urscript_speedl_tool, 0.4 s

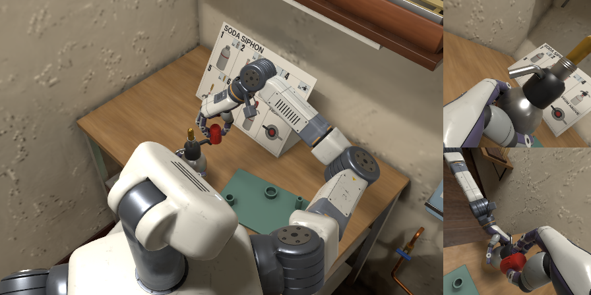R -23 950 843, -1 100 0, -100 -1 4, 25, tips 15 27 124, 24 66 125, 6 67 125, -10 42 56, -22 42 51. L -85 1135 873, 87 26 41, 42 1 -91, 71, tips 15 -5 125, 21 -90 126, 4 -91 126, -12 -92 121, -27 -92 108. Base. Camera 1240, -1 77 64, 100 1 0

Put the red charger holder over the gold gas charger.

speedl(in_tool([-0.034, 0.098, -0.058, 0.00, -0.01, -0.65]), a=5) # right
rq_move(228) # right
set_thumb([0.003, 0.000, 0.002]) # right
set_index([0.000, 0.000, 0.000]) # right
set_middle([0.000, 0.000, 0.000]) # right
set_ring([0.001, 0.003, 0.000]) # right
set_little([0.000, 0.000, 0.000]) # right
speedl(in_tool([0.000, 0.000, 0.000, 0.00, 0.00, 0.00]), a=5) # left
rq_move(107) # left
set_thumb([0.000, -0.007, -0.002]) # left
set_index([-0.002, 0.004, -0.002]) # left
set_middle([0.000, 0.002, -0.002]) # left
set_ring([0.000, 0.000, 0.000]) # left
set_little([0.000, 0.000, 0.000]) # left
set_base([0.000, 0.000, 0.000])
